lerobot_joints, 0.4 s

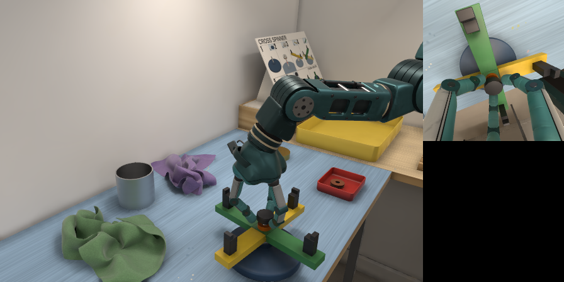R joints -52 31 65 -10 -67 -161, 398 391 97, -13 -9 -99, -81 -56 16, 34, tips 0 -26 152, 22 13 152, -22 13 152. Torso joints 829. Camera 166 890 487, 54 -74 -39, -81 -59 0
{"j1.pos": -52.0, "j2.pos": 31.4, "j3.pos": 65.3, "j4.pos": -9.7, "j5.pos": -67.1, "j6.pos": -161.0, "grip.pos": 23, "thumb_x.pos": 0.0, "thumb_y.pos": -25.6, "thumb_z.pos": 152.3, "index_x.pos": 21.8, "index_y.pos": 12.6, "index_z.pos": 152.3, "middle_x.pos": -22.2, "middle_y.pos": 12.8, "middle_z.pos": 152.5, "t1.pos": 829.1}

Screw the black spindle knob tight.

{"j1.pos": -54.2, "j2.pos": 35.0, "j3.pos": 58.7, "j4.pos": -27.8, "j5.pos": -80.8, "j6.pos": -113.5, "grip.pos": 11, "thumb_x.pos": 0.0, "thumb_y.pos": -19.4, "thumb_z.pos": 150.3, "index_x.pos": 14.4, "index_y.pos": 8.6, "index_z.pos": 149.7, "middle_x.pos": -13.7, "middle_y.pos": 8.3, "middle_z.pos": 149.7, "t1.pos": 829.2}
